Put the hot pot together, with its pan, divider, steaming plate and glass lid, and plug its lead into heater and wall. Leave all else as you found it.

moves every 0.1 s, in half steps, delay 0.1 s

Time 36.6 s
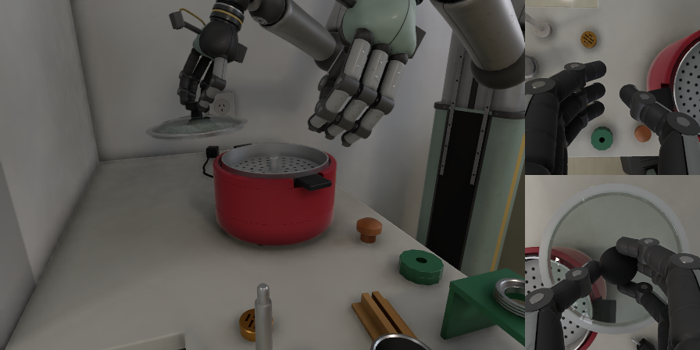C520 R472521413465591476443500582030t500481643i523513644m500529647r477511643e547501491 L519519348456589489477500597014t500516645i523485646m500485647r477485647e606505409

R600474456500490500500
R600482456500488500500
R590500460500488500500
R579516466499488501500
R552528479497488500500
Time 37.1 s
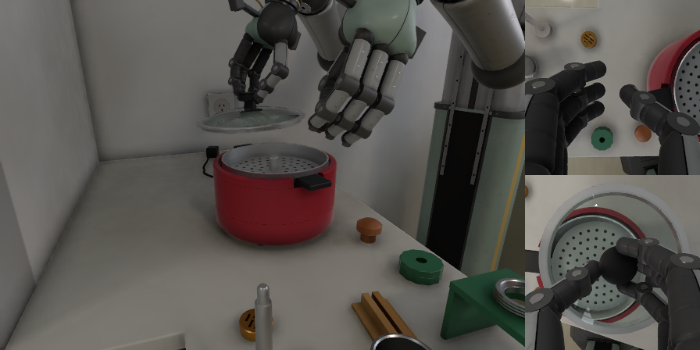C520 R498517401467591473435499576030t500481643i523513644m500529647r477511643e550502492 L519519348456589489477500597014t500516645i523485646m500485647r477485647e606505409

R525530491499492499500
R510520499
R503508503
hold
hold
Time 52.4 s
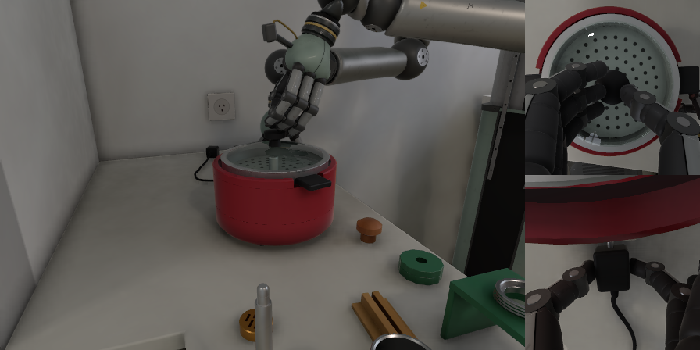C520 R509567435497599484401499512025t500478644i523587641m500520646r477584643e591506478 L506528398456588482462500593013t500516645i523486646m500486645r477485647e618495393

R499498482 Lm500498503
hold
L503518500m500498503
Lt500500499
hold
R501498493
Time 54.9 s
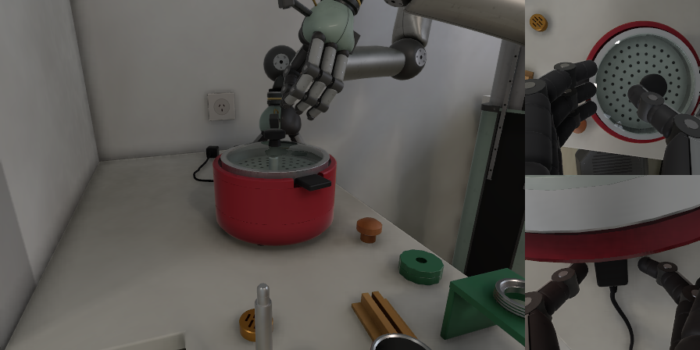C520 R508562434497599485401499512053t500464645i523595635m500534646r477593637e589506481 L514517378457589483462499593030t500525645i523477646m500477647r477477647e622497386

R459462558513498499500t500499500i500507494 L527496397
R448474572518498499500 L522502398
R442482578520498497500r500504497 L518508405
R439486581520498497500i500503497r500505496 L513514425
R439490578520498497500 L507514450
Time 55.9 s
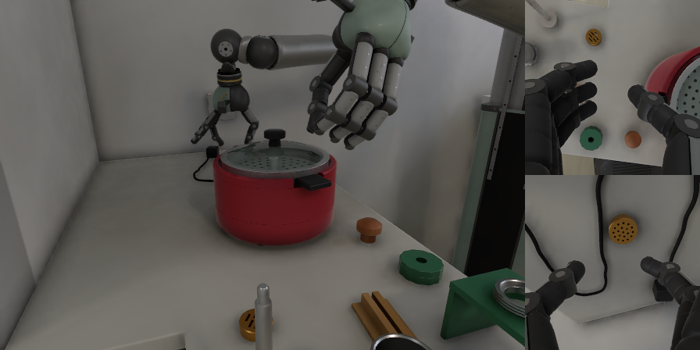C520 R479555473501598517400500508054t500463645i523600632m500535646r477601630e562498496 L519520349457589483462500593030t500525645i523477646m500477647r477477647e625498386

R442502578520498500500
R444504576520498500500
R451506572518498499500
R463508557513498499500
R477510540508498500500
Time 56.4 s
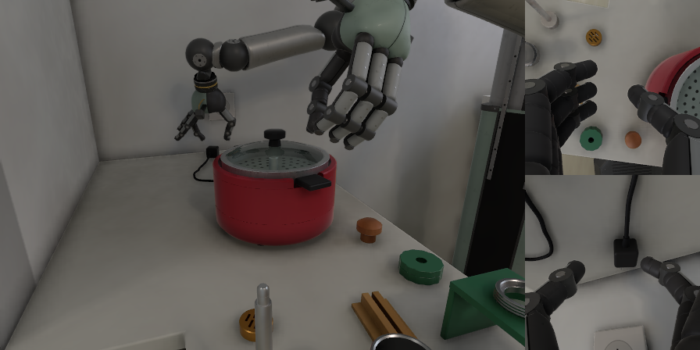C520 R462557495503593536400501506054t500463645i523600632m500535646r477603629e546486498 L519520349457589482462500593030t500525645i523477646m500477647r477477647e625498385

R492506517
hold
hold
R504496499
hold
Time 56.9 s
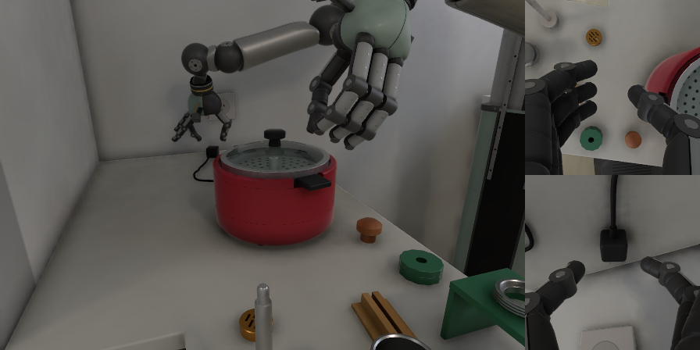C520 R461558498503593537400501506054t500463645i523600632m500535646r477603629e544484498 L519520349457589483462500593030t500525645i523477646m500477647r477477647e625498385

hold
R503516506t500503500i500503497m500497500
R503532511t500507500m500493500
R503536511t500510500m500490500
R503532511t500512500i500503497m500489500
R504528513t500512500m500489500
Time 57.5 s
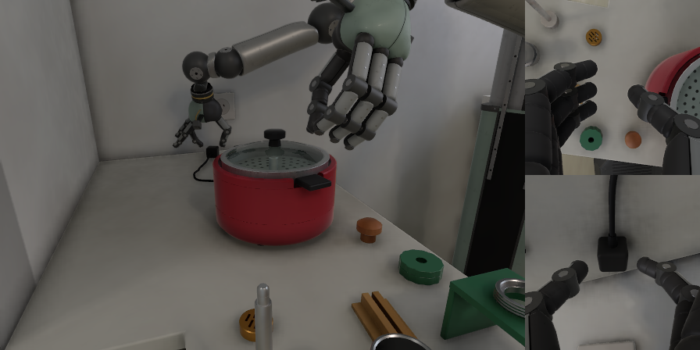C520 R461566500503593537400501506041t500469645i523599632m500528646r477603629e542482495 L519520349457589482462500593030t500525645i523477646m500477647r477477647e625498385

R506524511t500503499i500503497m500496499
R506514508t500513496i500501499m500480493r500496504
Rt500524490i500499501m500463482r500494505
Rt500531485i500496503m500455474r500494505
Ri500494504r500494505
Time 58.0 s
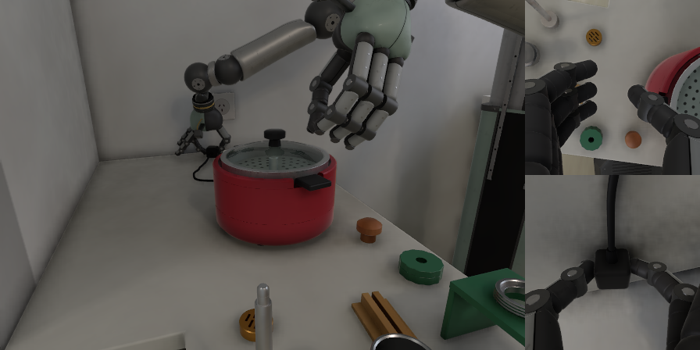C520 R461570502502593537400500506028t500476644i523598633m500522645r477600631e541480494 L519520349457589483462500593030t500525645i523477646m500477647r477477647e625498385

Rt500532484i500494505r500494505
Rt500531485i500493504r500494505
Ri500493504r500493505
Ri500494504m500456474
Ri500493504
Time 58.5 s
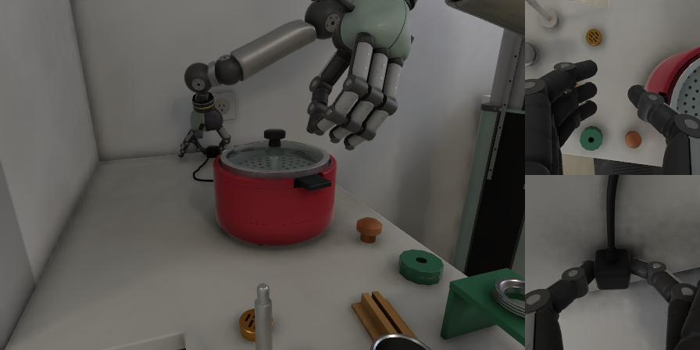C520 R461570502502593537400500506027t500477644i523587640m500521645r477591639e541480495 L519520349457589483462500593030t500525645i523477646m500477647r477477647e625498385

hold
R506496500i500496502r500498501
R506484500500498500500i500497501
R507468501501496501500
R510450504501490501500i500497501r500497502
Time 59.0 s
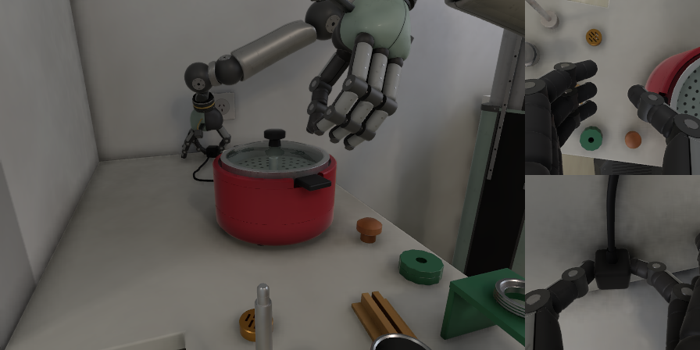C520 R461569502502593537400500505027t500477644i523581644m500521645r477587641e542482495 L519520349457589483462500593030t500525645i523477646m500477647r477477647e625498385

R517438506500482500500
R530422510500476500500
R538410515500474500500
R538412521501472499500i500499501r500501499
R535424527501472499500
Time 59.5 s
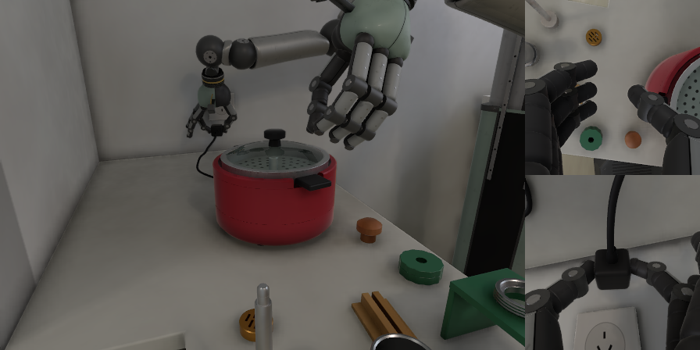C520 R466551504495593537401499487027t500477644i523579645m500521645r477585643e554493511 L519520349457589483462500593030t500525645i523477646m500477647r477477647e625498386

R524446527500474500500
R514468525500478500500r500498501
R507486516
hold
R501498499501500499500
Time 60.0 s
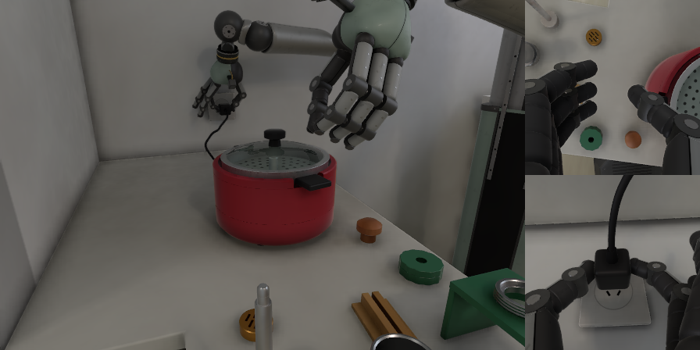C520 R471539511487593535406499467027t500477644i523578645m500521645r477584643e562496522 L519520349457589482462500593030t500525645i523477646m500477647r477477647e625498385

hold
hold
hold
hold
R503496500
R501496504499500501500
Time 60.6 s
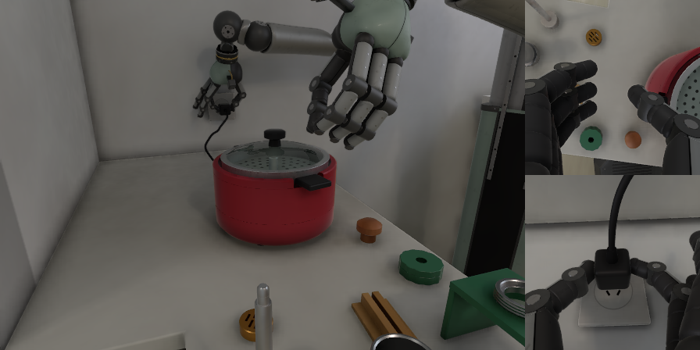C520 R471539511488593536406500467027t500477644i523578645m500521645r477583643e562496522 L519520349457589482462500593030t500525645i523477646m500477647r477477647e625498385

R500496508
R501498510499498501500
R500498511
R500498511
R501498510
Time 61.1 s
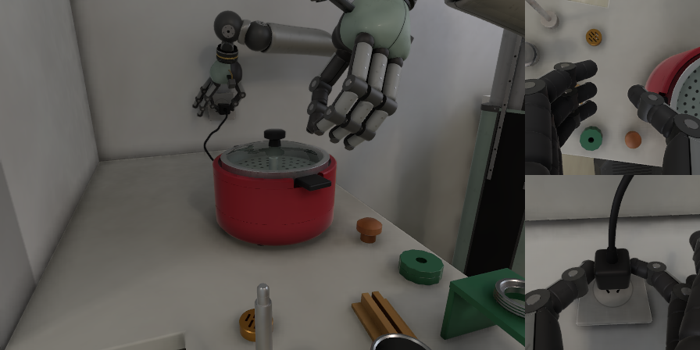C520 R470539513487593535406499466027t500477644i523578645m500521645r477583643e563496522 L519520349457589482462500593030t500525645i523477646m500477647r477477647e625498385

hold
R501496501
hold
hold
R500496508
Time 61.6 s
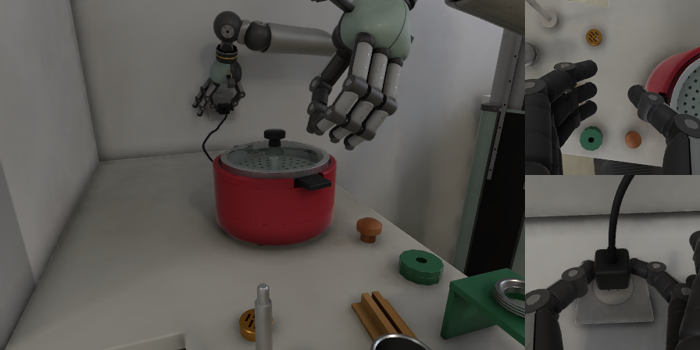C520 R470539514487593535406499466027t500477644i523578645m500521645r477583643e563496523 L519520349457589482462500593030t500525645i523477646m500477647r477477647e625498385

R497496514
R497498517
R497498520499500501500
R496498521
R496498521
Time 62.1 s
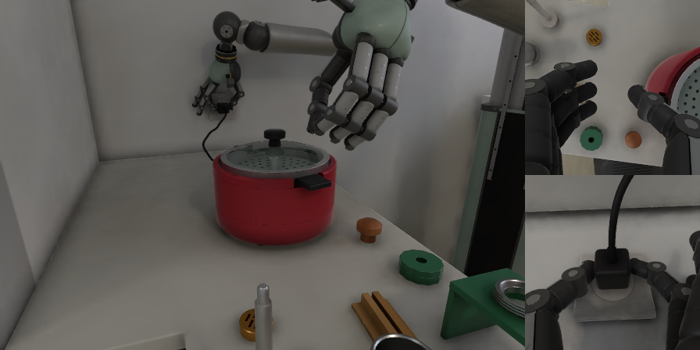C520 R469539517487593534406499466027t500477644i523578645m500521645r477583643e563496523 L519520349457589483462500593030t500525645i523477646m500477647r477477647e625498385

R496498518
hold
hold
hold
R499498507
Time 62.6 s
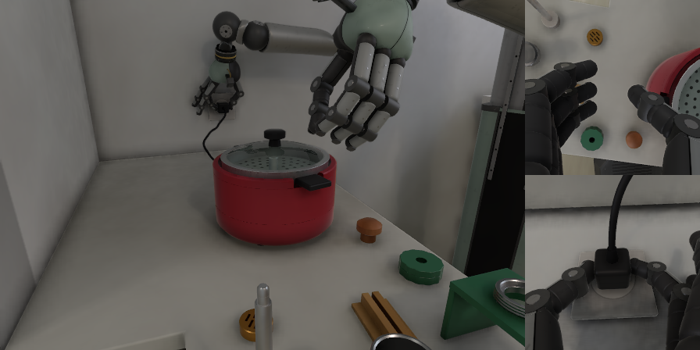C520 R469539518487593534406499466027t500477644i523578645m500522645r477583643e563496523 L519520349457589483462500593030t500525645i523477646m500477647r477477647e625498385

R500498503
R501498499
R503498497
R503498497
hold
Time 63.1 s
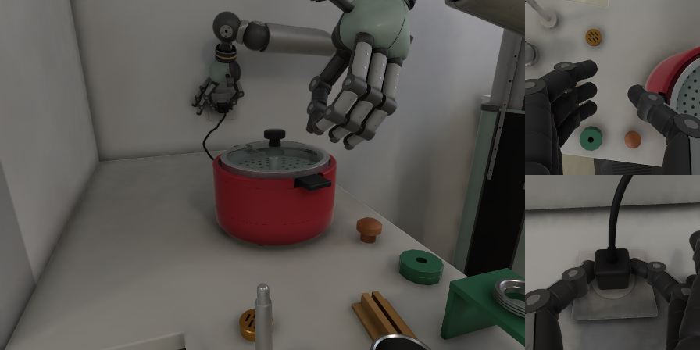C520 R469539518486593534406499467027t500477644i523578645m500522645r477583643e563496523 L519520350457589483462500593030t500525645i523477646m500477647r477477647e625498386

hold
R503498500t500516494m500475490
R501498501t500501500m500499500
Rt500499500m500500501
Rm500501500
Rt500500499
Rm500501499
Rt500496500i500502499m500505500r500501499
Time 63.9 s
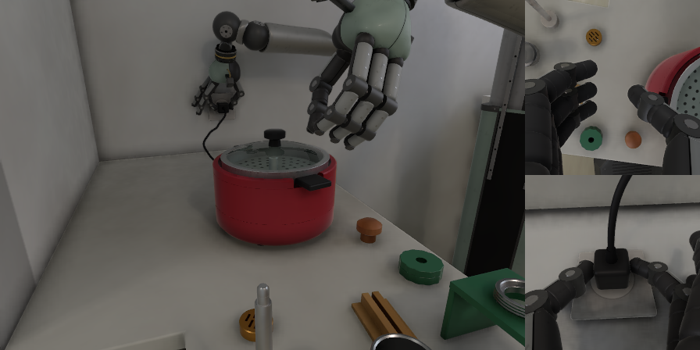C520 R469539518486593534406499466032t500474644i523578645m500524646r477583643e563496523 L519520349457589483462500593030t500525645i523477646m500477647r477477647e625498385

R504496499t500492500i500513493m500509500r500510494
R507478490t500491501i500514492m500507501r500512492
R511460477t500494501i500514492r500515489
R517454460500492500500t500498501i500512492r500511491
R521458445500484500500i500510492r500508493
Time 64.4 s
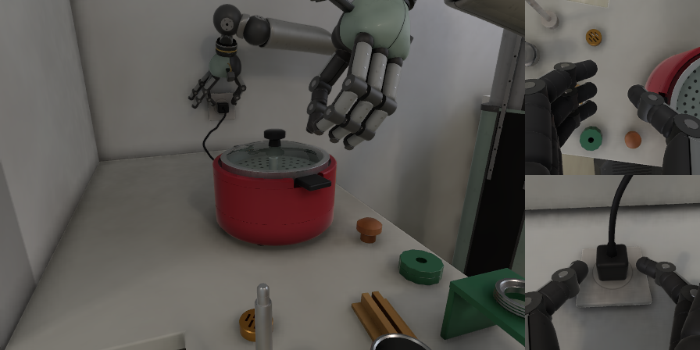C520 R470534515486593534406498466047t500466645i523593637m500531646r477596635e562495523 L519520349457589482462500593030t500525645i523477646m500477647r477477647e625498385

R527468425500476500500r500505496
R528480418500472500500
R525488429500476500500i500503498e500504489
R520490452500484500500
R510494476i500504497
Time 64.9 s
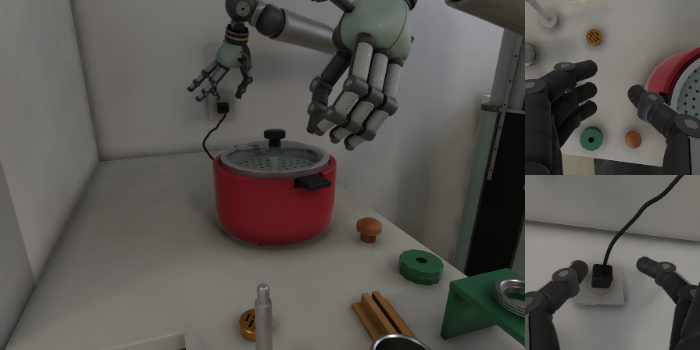C520 R476527495478593531416499445047t500467645i523598633m500531646r477603629e564497522 L519520349457589483462500593030t500525645i523477646m500477647r477477647e625498385

R504498493499498499500i500504496
hold
R503498500500500500500i500503497
hold
hold
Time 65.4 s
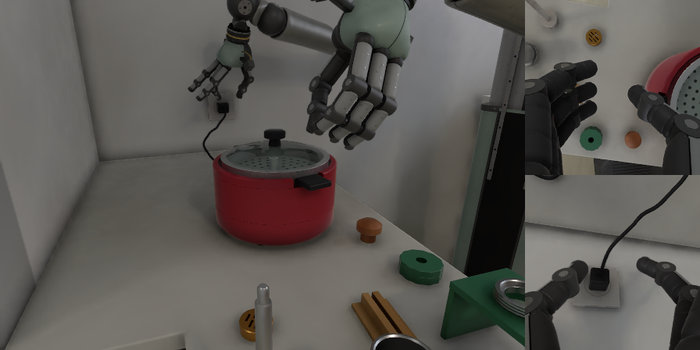C520 R477528494479593530417499445047t500467645i523599632m500531646r477603629e564497521 L519520349457589482462500593030t500525645i523477646m500477647r477477647e625498385

hold
Ri500504496
hold
hold
hold
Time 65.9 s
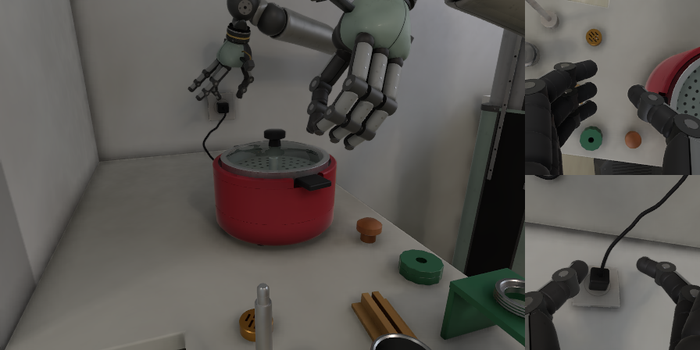C520 R477528494479593530417499445047t500467645i523600631m500531646r477603629e564497521 L519520349457589482462500593030t500525645i523477646m500477647r477477647e625498385

done
